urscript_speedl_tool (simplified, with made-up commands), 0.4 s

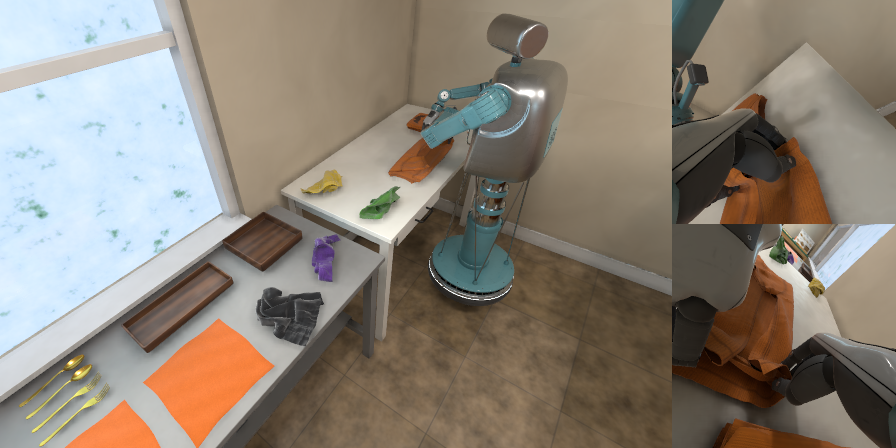R 489 933 1848, 0 100 0, -81 0 -59, 0, tips 17 44 122, 21 58 125, 4 51 123. L 588 933 1764, 0 100 0, -34 0 -94, 0, tips 16 -43 122, 21 -58 125, 5 -55 124. Base. Camera 1759, -3 65 76, 100 4 0

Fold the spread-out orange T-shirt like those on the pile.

right: speedl(in_tool([0.007, 0.022, -0.087, 0.00, 0.00, 0.00]), a=5)
right: rq_move(255)
right: set_thumb([0.000, 0.000, 0.000])
right: set_index([0.000, 0.000, 0.000])
right: set_middle([0.000, 0.000, 0.000])
left: speedl(in_tool([-0.006, 0.023, -0.087, 0.00, 0.00, 0.00]), a=5)
left: rq_move(255)
left: set_thumb([0.000, 0.000, 0.000])
left: set_index([0.000, 0.000, 0.000])
left: set_middle([0.000, 0.003, 0.000])
set_base([0.000, 0.000, 0.000])
